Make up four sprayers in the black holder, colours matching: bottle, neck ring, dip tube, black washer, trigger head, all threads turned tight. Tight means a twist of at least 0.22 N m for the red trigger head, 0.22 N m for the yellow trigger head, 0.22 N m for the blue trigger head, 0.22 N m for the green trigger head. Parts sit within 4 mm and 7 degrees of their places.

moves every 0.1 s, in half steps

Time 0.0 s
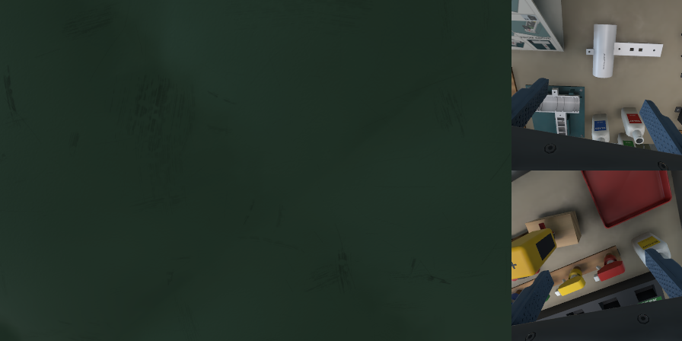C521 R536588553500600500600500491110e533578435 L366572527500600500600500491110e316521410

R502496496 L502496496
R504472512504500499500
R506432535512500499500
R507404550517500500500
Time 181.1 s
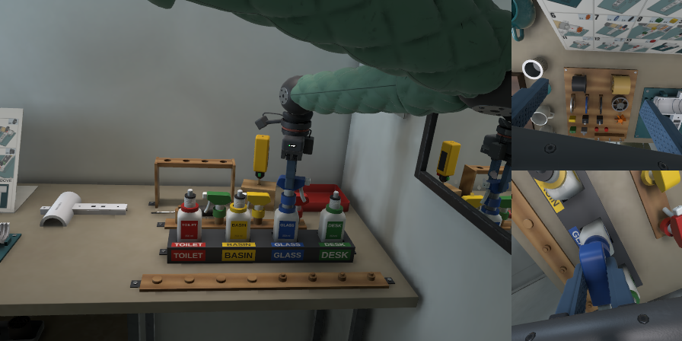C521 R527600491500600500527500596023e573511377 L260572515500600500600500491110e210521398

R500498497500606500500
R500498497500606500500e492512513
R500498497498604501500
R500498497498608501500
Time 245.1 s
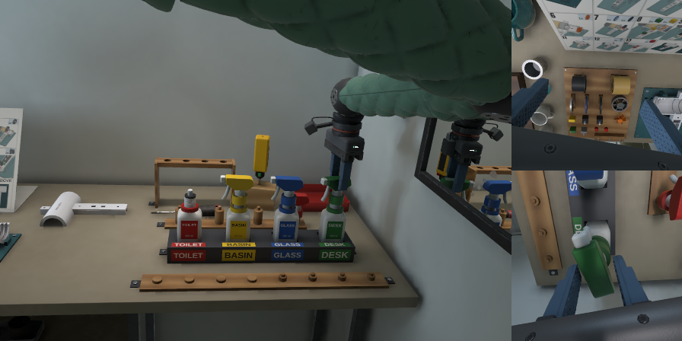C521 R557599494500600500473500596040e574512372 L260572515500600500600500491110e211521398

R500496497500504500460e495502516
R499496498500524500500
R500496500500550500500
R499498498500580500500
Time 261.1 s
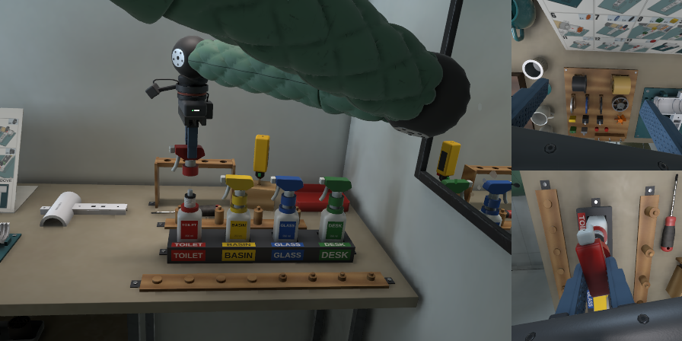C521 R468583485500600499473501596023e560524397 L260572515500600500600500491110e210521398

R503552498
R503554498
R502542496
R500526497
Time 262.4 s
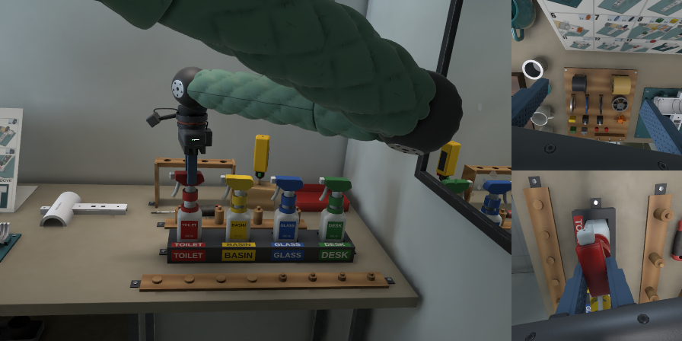C521 R468598485500600500473500596023e558530396 L260572515500600500600500491110e210521398

hold
R502498499500524500500
R502498499502552499500
R502498496500580500500
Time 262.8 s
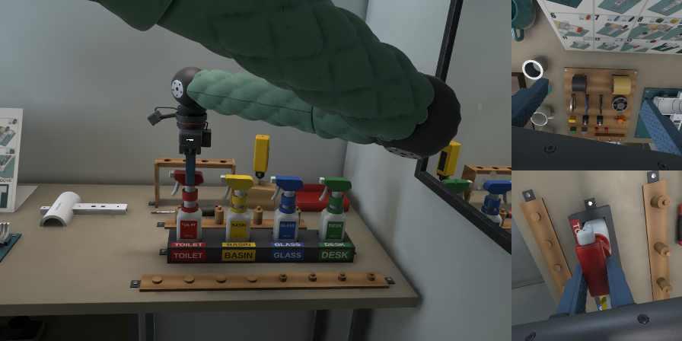C521 R468598485500600500499500600023e557532395 L260572515500600500600500491110e211521398

R502498496500600500500e486526501
R503498498500608500500
R503500498500610500500
R502498499499610498500
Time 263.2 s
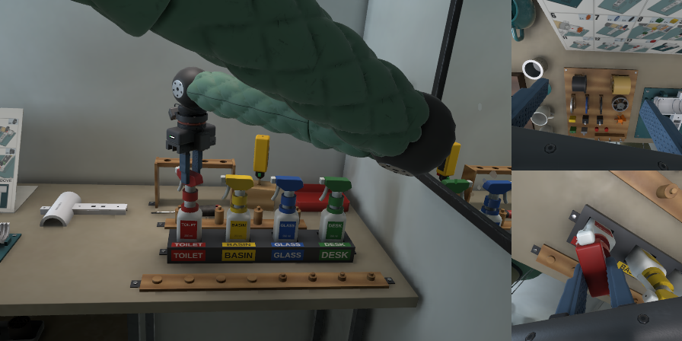C521 R468598485499600500572501569023e556537393 L260572515500600500600500491110e210521398

R502498499500610497500
R503500498502610499500e480532497
R503500498500610500500
R503498498500610500500
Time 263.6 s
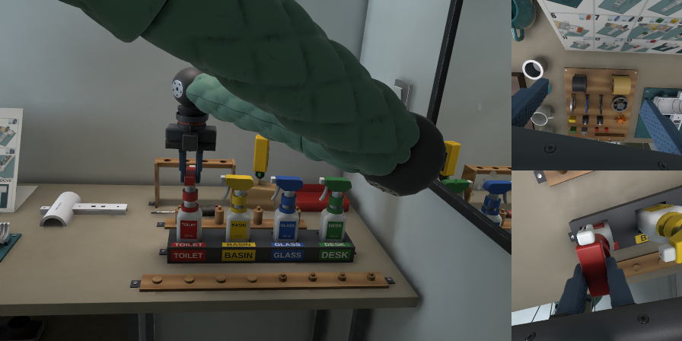C521 R468598485499600499600501493023e553544390 L260572515500600500600500491110e211521398

R502498496500610497500
R503500498500610497500
R503498498500612497500e472542498
R502498499500612497500
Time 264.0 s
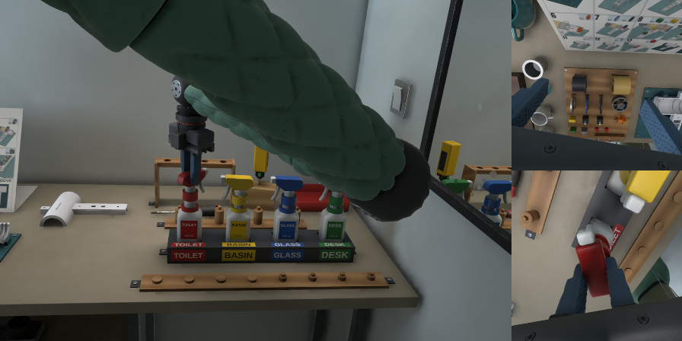C521 R468598485500600500562500422023e548553387 L260572515500600500600500491110e211521398

R503498498502604499517
R503498498502564499500
hold
hold
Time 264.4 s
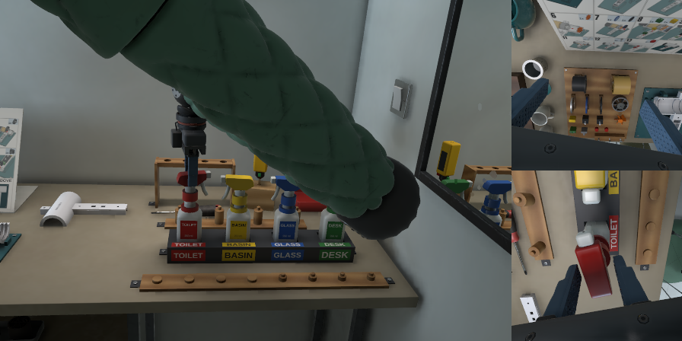C521 R468598485500600500527500404040e545559385 L260572515500600500600500491110e211521398

R500494497
R500470497500484500500
R500448497500464500500
R502458499500434500500
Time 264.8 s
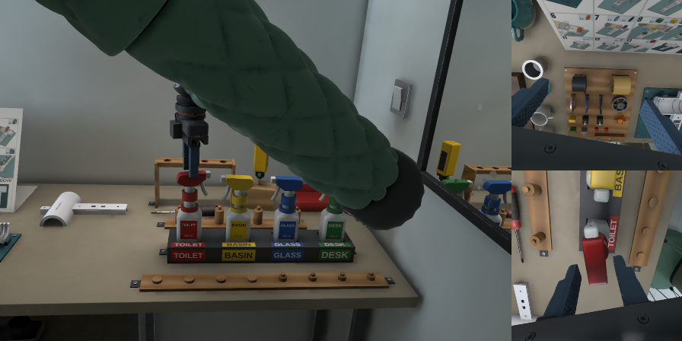C521 R468591485500600500546500411040e546556387 L260572515500600500600500491110e211521398

R502480499500406500500e520456527
R502494499500396500500e519456526
R503498498500392500500
R502498496498394501500
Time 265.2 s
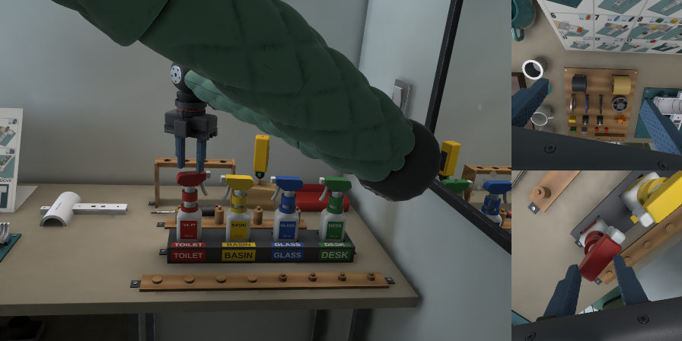C521 R468590485500600500595500470040e551546390 L260572515500600500600500491110e211521398

R502498496498392501500
R502498499500394500500
R502498499501392502500
R500496497501394502500
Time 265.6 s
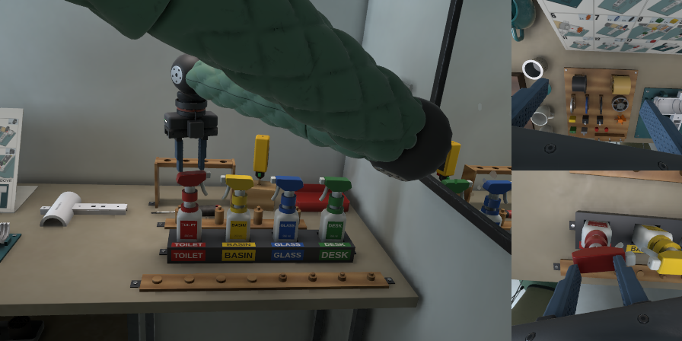C521 R468590485500600500587500549040e555539393 L260572515500600500600500491110e211521398

R502496496500394500500
R502498496500394500500
R502498499500394500500e504472522
R502500499500394500500
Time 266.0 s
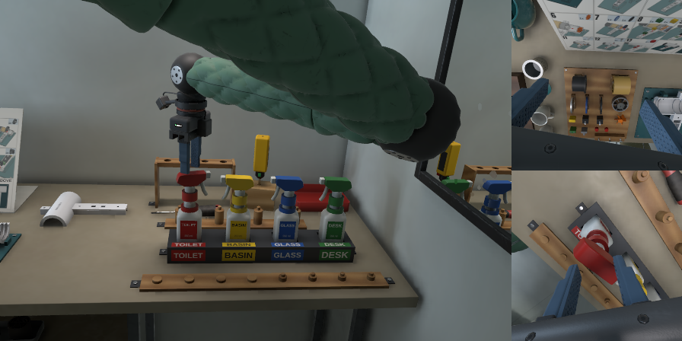C521 R468590485500600500524500597040e557533395 L260572515500600500600500491110e211521398

R502504499500398500500
R500526497500424500500
R502544496500452500500
R502536496500474500500
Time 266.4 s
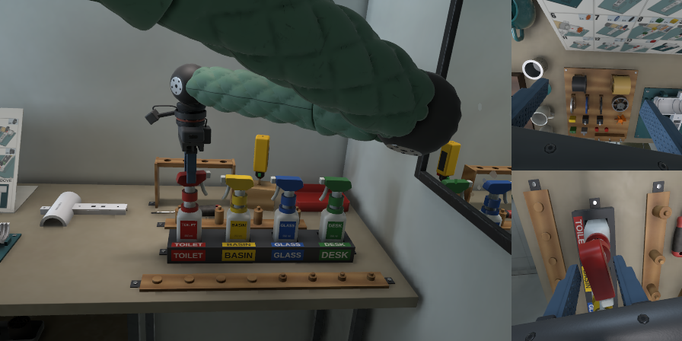C521 R468597485500600500474500597040e557531396 L260572515500600500600500491110e210521398

R503512498501496502460
R502500499501524502500
R500498497500550500500
R500498497500578500500
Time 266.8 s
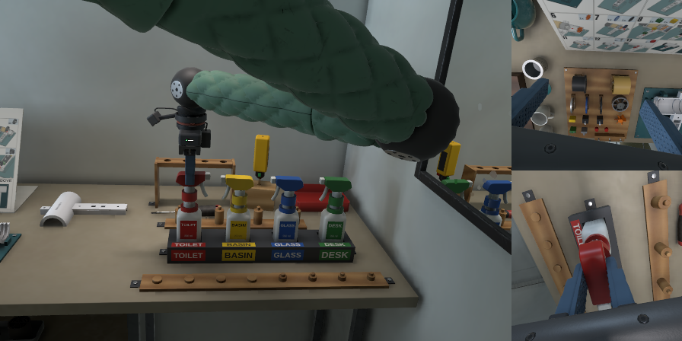C521 R468598485500600500499500600023e557533395 L260572515500600500600500491110e210521398

R503498498500600500500
R503498498500608500500
R500498497500612500500e483530500
R500498497500610500500
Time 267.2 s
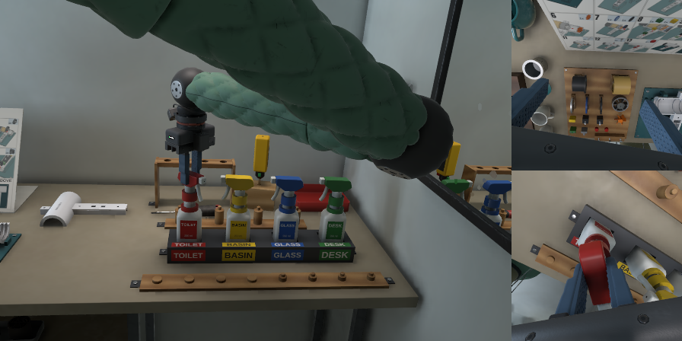C521 R468598485500600500564500577023e555538393 L260572515500600500600500491110e210521398

R502500499500612500500
R503500498500608500500
R503498498500608500500
R500498497500610500500
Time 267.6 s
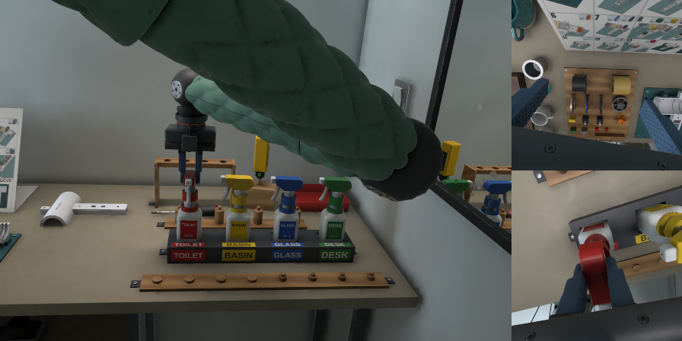C521 R468598485500600500600500493023e552546390 L260572515500600500600500491110e210521398

R502498499500612500500
R503500498500610500500e472538496
R500500497502612499500
R502500496502610499500
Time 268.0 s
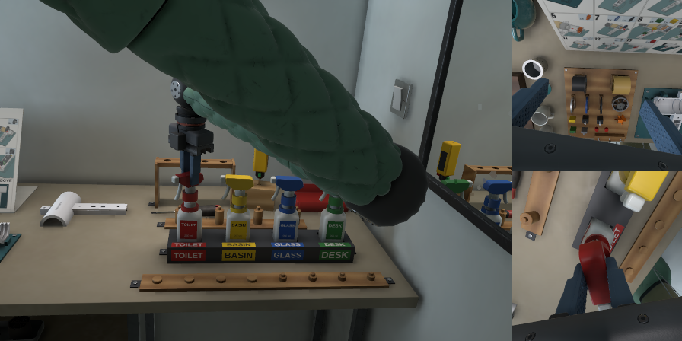C521 R467598485500600500561500421023e547554387 L260572515500600500600500491110e211521398

R503498498500600500517
R503498498500564500500
hold
hold
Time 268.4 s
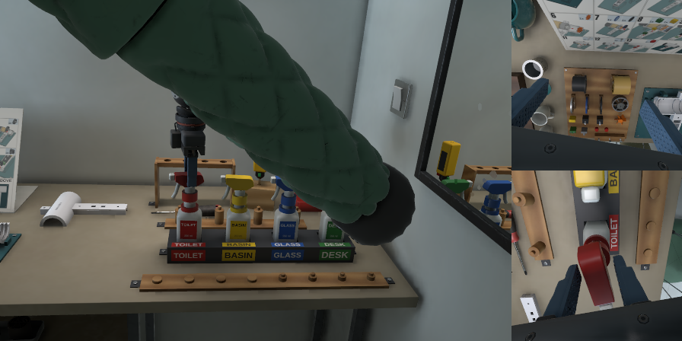C521 R468598485500600500527500404040e543561384 L260572515500600500600500491110e211521398

R502494499500496500500
R502470499500484500500
R500448497500464500500
R502458499500434500500e520460530
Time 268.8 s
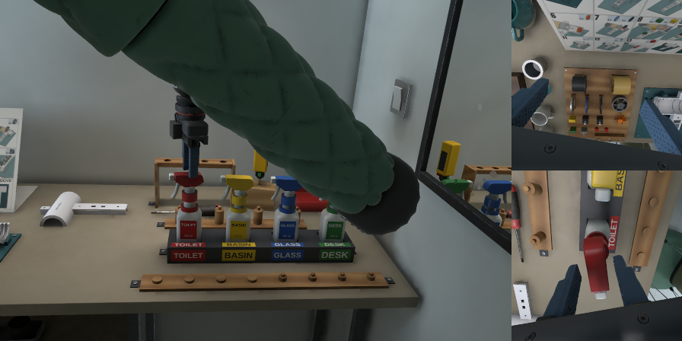C521 R468593485500600500540500408040e545557386 L260572515500600500600500491110e211521398

R503482498500408500500e523456528
R503494498500396500500e519460523
R500498497500394500500
R502498496500392500500
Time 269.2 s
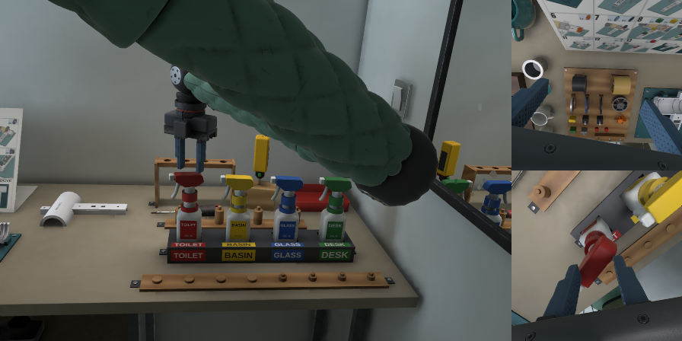C521 R468591485500600500592500460040e550548390 L260572515500600500600500491110e211521398

R502498496500394500500
R502496499498394501500
R502496499498392501500
R500498497500394500500
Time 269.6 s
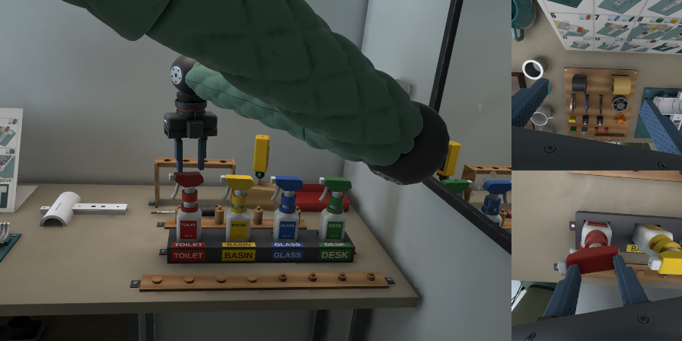C521 R468591485500600500592500539040e554541392 L260572515500600500600500491110e211521398

R502498496500392500500
R503496498501392502500
R503498498501394502500e506470518
R500500497500392500500
